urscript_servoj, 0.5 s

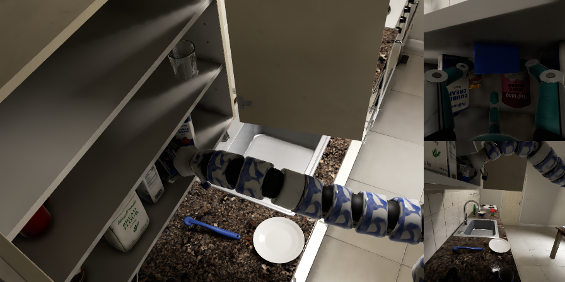R joints -73 30 6 6 -29 -21 -27, 699 666 578, 73 42 -53, -19 88 44, 81, tips 0 -48 146, 44 25 147, -41 24 147. Torso joints 842. Camera -167 649 1643, 63 -8 -77, -29 -95 -13
servoj([-1.2715, 0.5157, 0.1041, 0.1134, -0.5022, -0.3723, -0.4780])
rq_move(109)
set_thumb([0.000, -0.048, 0.146])
set_index([0.044, 0.025, 0.147])
set_middle([-0.041, 0.024, 0.147])
set_torso([0.842])

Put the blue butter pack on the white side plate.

servoj([-1.2777, 0.5086, 0.1006, 0.1231, -0.5153, -0.3850, -0.4843])
rq_move(130)
set_thumb([0.000, -0.046, 0.146])
set_index([0.038, 0.021, 0.147])
set_middle([-0.034, 0.020, 0.146])
